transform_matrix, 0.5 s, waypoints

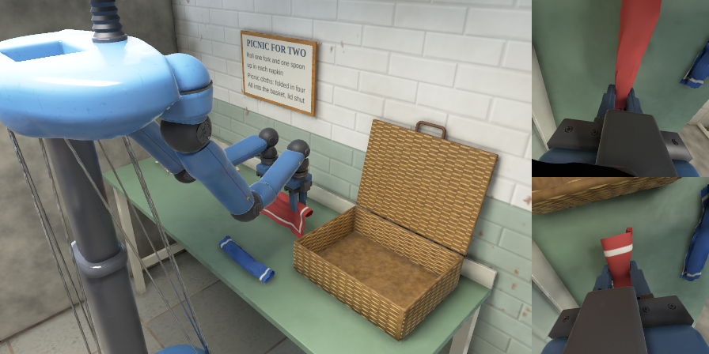R 571 -83 964, 0 0 -100, -100 0 0, 34. L 570 70 965, 1 0 -100, -100 -1 -1, 21. Base. Camera -353 -996 1772, 57 67 -47, 75 -66 -3
right matrix: -0.001 -1.000 0.001 0.571 -1.000 0.001 -0.001 -0.083 0.001 -0.001 -1.000 0.964; gripper: 0.034
left matrix: 0.007 -1.000 0.005 0.570 -1.000 -0.007 0.000 0.070 0.000 -0.005 -1.000 0.965; gripper: 0.021
base: 0.000 0.000 0.000

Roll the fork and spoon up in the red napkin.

right matrix: -0.001 -1.000 -0.002 0.571 -1.000 0.001 0.001 -0.085 -0.001 0.002 -1.000 0.963; gripper: 0.032
left matrix: 0.007 -1.000 -0.001 0.571 -1.000 -0.007 -0.001 0.069 0.001 0.001 -1.000 0.965; gripper: 0.020
